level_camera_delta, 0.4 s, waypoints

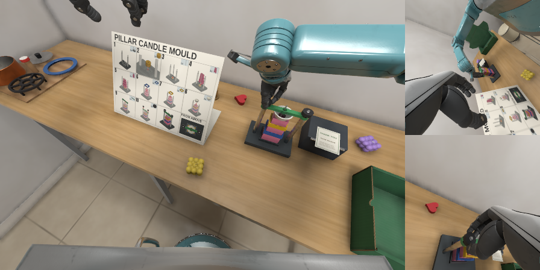R 196 344 376, 0 100 0, 78 0 63, 18, tips 4 28 123, 20 62 125, 3 62 125. L -141 101 310, 4 89 46, -99 0 10, 54, tips 15 -12 124, 21 -81 125, 4 -82 125. Base. Head 2 54. Camera 521, 0 81 58, 100 0 0

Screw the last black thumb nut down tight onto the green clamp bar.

R498499500500501500501t500499500i500502500m500501500 L500500500t500500500i500500500m500500500 B500500500
